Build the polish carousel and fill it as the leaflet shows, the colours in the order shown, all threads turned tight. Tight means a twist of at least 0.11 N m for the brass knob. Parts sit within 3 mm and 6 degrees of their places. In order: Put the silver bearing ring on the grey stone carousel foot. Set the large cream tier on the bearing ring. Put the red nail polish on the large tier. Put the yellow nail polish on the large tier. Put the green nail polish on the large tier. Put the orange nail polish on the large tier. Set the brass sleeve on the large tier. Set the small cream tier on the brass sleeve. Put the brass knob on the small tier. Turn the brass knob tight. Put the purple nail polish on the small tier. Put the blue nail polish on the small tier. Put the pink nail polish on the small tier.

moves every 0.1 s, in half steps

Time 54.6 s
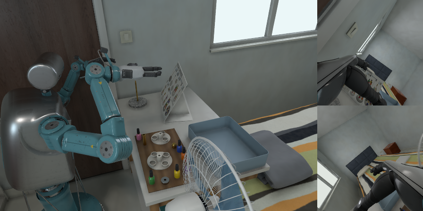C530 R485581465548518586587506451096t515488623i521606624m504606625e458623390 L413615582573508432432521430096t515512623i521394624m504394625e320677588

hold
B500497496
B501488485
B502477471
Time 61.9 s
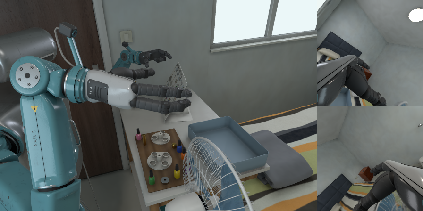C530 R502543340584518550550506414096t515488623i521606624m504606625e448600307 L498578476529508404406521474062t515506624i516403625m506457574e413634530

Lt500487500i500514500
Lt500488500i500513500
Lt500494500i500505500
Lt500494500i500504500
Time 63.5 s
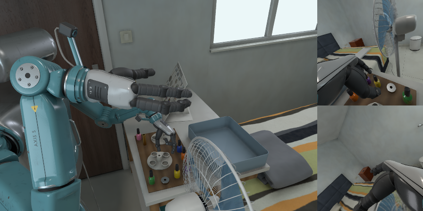C530 R502543340585518550550506414096t515488623i521606624m504606625e448600307 L501668435493591459408509538032t515486624i516421625m506457574e423657489

L467554453532530501500e503510452
L482524478516514500500e500504476
L494508494504504500500
hold
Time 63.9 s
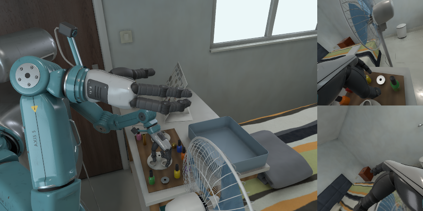C530 R502543340585518550550506414096t515488623i521606624m504606625e448600307 L495678427487597480417500555032t515486624i516421625m506457574e423658483

hold
hold
L504512494e506496508
L508526488e510492514
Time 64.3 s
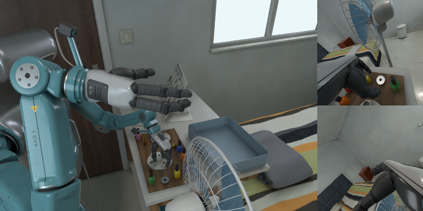C530 R502543340584518550550506414096t515488623i521606624m504606625e448600307 L495679427487597480416500555032t515486624i516421625m506457574e423658483

L514542480e514488514
L518554474e514490502
L516558476e512494498
L510550480e510494498
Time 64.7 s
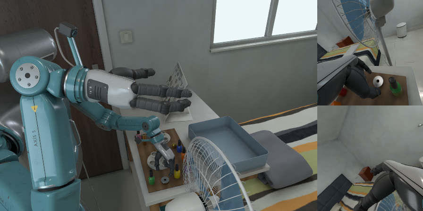C530 R502543339585518550550506414096t515488623i521606624m504606625e448600307 L498690422486597480417500555032t515486624i516421625m506457574e426656485

L506540488500500500500e504496498
L502530492t500497500i499502500
L500524492t500495500i499505500
L498522494t500495500i500505500e500500504
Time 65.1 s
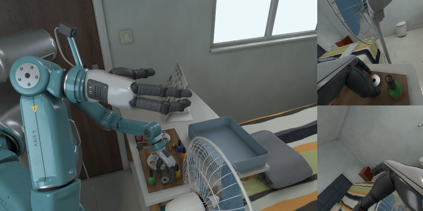C530 R502543340585518550550506414096t515488623i521606624m504606625e448600307 L499697420486597480417500555028t515483624i515423625m506457574e426656484

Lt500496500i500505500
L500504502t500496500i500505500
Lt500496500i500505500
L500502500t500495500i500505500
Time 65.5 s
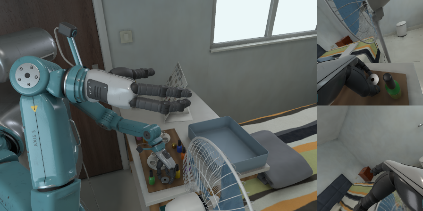C530 R501543340585518550550506414096t515488623i521606624m504606625e448600307 L499698420486597480417500555022t516480625i515429625m506457574e427655485

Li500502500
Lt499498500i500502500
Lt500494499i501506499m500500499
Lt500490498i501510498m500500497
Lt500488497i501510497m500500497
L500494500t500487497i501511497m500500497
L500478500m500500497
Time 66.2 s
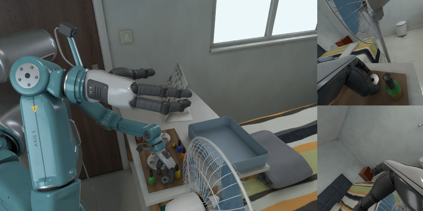C530 R502543340585518550550506414096t515488623i521606624m504606625e448600307 L499698420486597480417499555019t515478624i515431625m506457571e427655485

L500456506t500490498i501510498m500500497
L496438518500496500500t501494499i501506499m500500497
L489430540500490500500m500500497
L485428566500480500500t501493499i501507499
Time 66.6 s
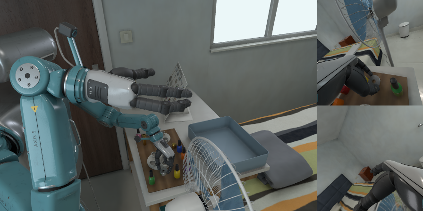C530 R502543339584518550550506414096t515488623i521606624m504606625e448600307 L497684426488597479414500551015t516475624i516435625m506457566e427654489

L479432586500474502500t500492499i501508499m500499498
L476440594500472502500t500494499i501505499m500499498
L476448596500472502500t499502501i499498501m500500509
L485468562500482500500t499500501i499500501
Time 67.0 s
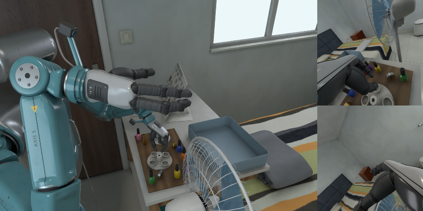C530 R502543340584518550550506414096t515488623i521606624m504606625e448600307 L493672444492597477405500533009t516471624i516438625m507457570e420653502

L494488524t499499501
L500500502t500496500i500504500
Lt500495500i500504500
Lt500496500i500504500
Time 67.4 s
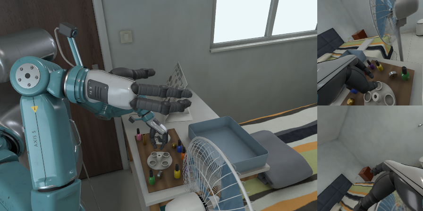C530 R502543339585518550550506414096t515488623i521606624m504606625e448600307 L493672445492597477405500532003t515467624i516441625m507456574e419653504

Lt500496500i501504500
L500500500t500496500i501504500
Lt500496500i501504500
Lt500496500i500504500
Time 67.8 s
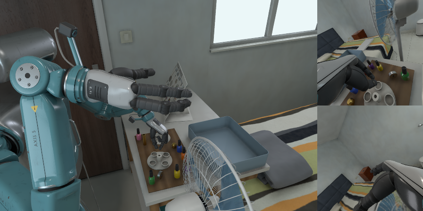C530 R502543340585518550550506414096t515488623i521606624m504606625e448600307 L493672445492597477405500532000t515462624i517446625m507456574e419653504

Lt500498500
L500504494500502500500t500507500i499491500
L502508482500508500500t500513500i499485500
L503514468500514500500t500518500i499481500
